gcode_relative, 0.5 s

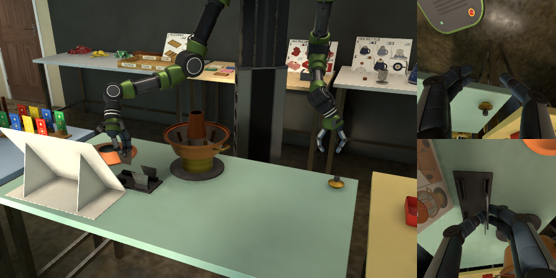R 325 -655 118, 1 26 -97, -93 37 9, 0, tips 0 -7 146, 12 9 147, -12 8 147. L 281 228 63, 21 -7 -97, 34 94 0, 48, tips 0 33 146, 12 -32 146, -12 -32 147. Base. Camera 1657 -459 736, -91 10 -40, 11 99 -1

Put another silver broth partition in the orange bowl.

T1 G91 G1 X49.8 Y80.1 Z94.3 A-0.8 B15.8 C43.1 S0.0
T2 G91 G1 X0.4 Y0.0 Z-0.1 A0.0 B0.0 C0.0 S47.9
